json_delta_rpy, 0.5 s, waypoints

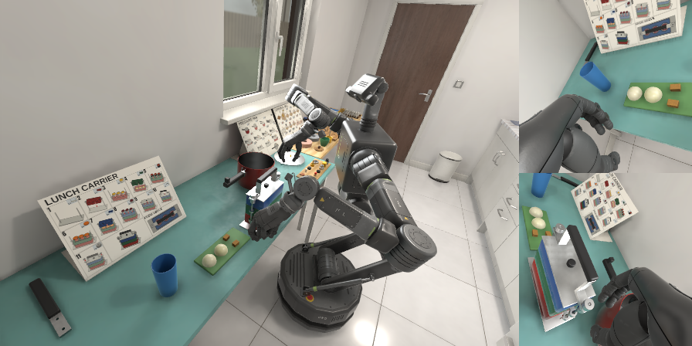R 325 54 271, 3 -3 -100, 96 27 2, 33, tips 15 23 124, 24 70 126, 6 71 126, -10 40 66, -22 39 59. L 380 475 194, 0 0 -100, -94 -34 0, 32, tips 14 -23 124, 24 -70 125, 6 -70 125, -10 -41 66, -22 -39 59. Base. Camera 363 1037 764, 8 -85 -51, -99 -14 9

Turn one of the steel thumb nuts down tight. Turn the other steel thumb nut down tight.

{"right": {"position": {"x": 39.2, "y": 7.4, "z": -52.4}, "rotation": {"roll": 11.8, "pitch": 2.4, "yaw": 6.9}, "thumb": {"thumb_x": 0.3, "thumb_y": -0.2, "thumb_z": -0.1}, "index": {"index_x": -0.1, "index_y": -0.4, "index_z": 0.0}, "middle": {"middle_x": 0.0, "middle_y": -0.1, "middle_z": 0.0}, "ring": {"ring_x": -0.1, "ring_y": -0.2, "ring_z": -0.4}, "little": {"little_x": 0.2, "little_y": 0.1, "little_z": 0.0}}, "left": {"position": {"x": 42.2, "y": -126.6, "z": 23.8}, "rotation": {"roll": -5.2, "pitch": -3.0, "yaw": -7.9}, "thumb": {"thumb_x": 0.2, "thumb_y": 0.6, "thumb_z": 0.0}, "middle": {"middle_x": 0.0, "middle_y": 0.1, "middle_z": 0.0}, "ring": {"ring_x": 0.0, "ring_y": 0.0, "ring_z": 0.1}, "little": {"little_x": 0.3, "little_y": 0.0, "little_z": -0.8}}, "base": {"forward": 0.0, "left": 0.1, "turn_left": 0.0}}
